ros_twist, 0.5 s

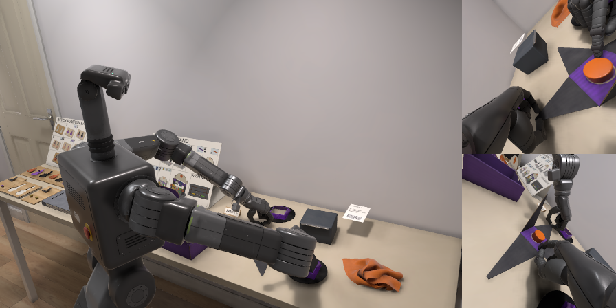R 472 -151 -2, 7 14 -99, 41 90 15, 0, tips 33 78 95, 29 110 121, 6 40 64, -10 37 59, -22 38 55. L 579 57 7, 14 11 -99, -75 66 -3, 4, tips 17 -33 106, 19 -59 108, 6 -44 65, -10 -40 58, -22 -41 53. Base. Camera -287 -956 867, 55 75 -38, 79 -61 -7

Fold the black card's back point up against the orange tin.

right_twist: {linear: {x: -0.001, y: 0.000, z: 0.000}, angular: {x: 0.00, y: 0.00, z: 0.00}}
right_gripper: {position: 0.000}
right_thumb: {thumb_x: 0.000, thumb_y: 0.000, thumb_z: 0.000}
right_index: {index_x: 0.000, index_y: 0.000, index_z: 0.000}
right_middle: {middle_x: 0.000, middle_y: 0.000, middle_z: 0.000}
right_ring: {ring_x: 0.000, ring_y: 0.000, ring_z: 0.000}
right_little: {little_x: 0.000, little_y: 0.000, little_z: 0.000}
left_twist: {linear: {x: -0.050, y: -0.054, z: 0.113}, angular: {x: -0.13, y: 0.22, z: 0.00}}
left_gripper: {position: 0.000}
left_thumb: {thumb_x: -0.001, thumb_y: 0.004, thumb_z: 0.000}
left_index: {index_x: -0.002, index_y: -0.004, index_z: 0.002}
left_middle: {middle_x: 0.000, middle_y: -0.002, middle_z: 0.002}
left_ring: {ring_x: -0.001, ring_y: -0.002, ring_z: 0.000}
left_little: {little_x: 0.000, little_y: 0.000, little_z: 0.000}
cmd_vel: {linear: {x: 0.000, y: 0.000}, angular: {z: 0.000}}
